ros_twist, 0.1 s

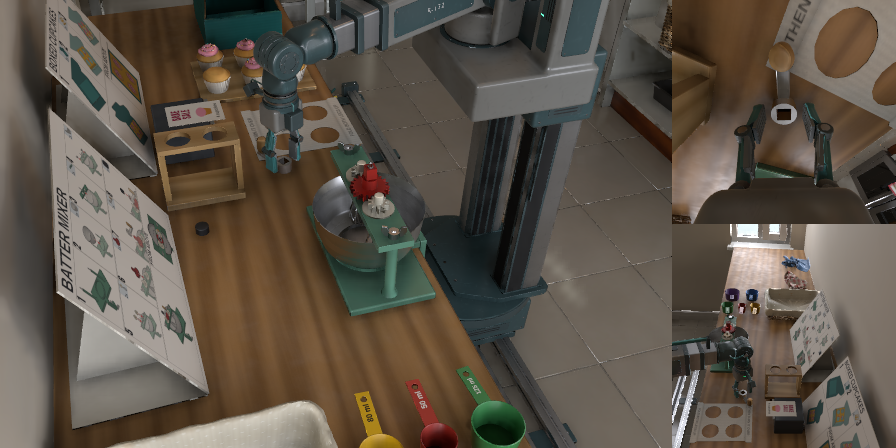R 540 184 26, 0 0 -100, -88 -47 0, 48. Base. Camera 784 1358 885, -22 -72 -65, -96 28 1

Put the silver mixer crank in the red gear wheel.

twist: {linear: {x: 0.000, y: 0.000, z: 0.000}, angular: {x: 0.00, y: 0.00, z: 0.00}}
gripper: {position: 0.048}
cmd_vel: {linear: {x: 0.000, y: 0.000}, angular: {z: 0.00}}
